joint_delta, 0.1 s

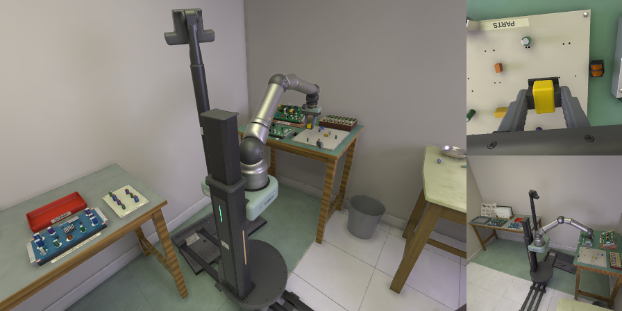R joints -12 49 -21 65 17 69 -8, 693 13 90, 1 0 -100, 1 100 0, 39. Torso joints 466. Base. Camera -602 -510 607, 63 61 -47, 66 -75 -8

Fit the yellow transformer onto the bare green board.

R448501507498496500559461 B500500500
